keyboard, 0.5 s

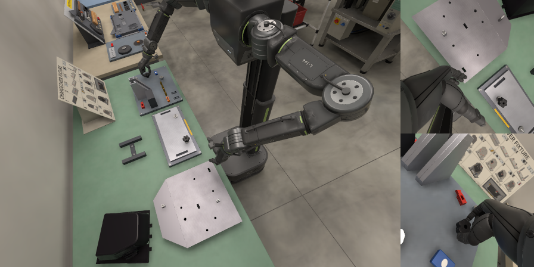R -456 782 1067, 0 100 0, -86 0 -51, 15, tips 13 19 105, 13 57 105, 5 37 62, -9 33 55, -18 33 50. L -31 679 386, -53 48 69, -4 -83 55, 81, tips 13 11 103, 17 -89 104, 3 -90 105, -11 -90 102, -24 -88 86. Base. Camera 1701, -9 82 57, 99 11 0

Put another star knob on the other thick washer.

R> d1 r34 s1 x15 index 0 0 1 middle 0 0 -4 ring 0 0 -3 little 1 0 -2
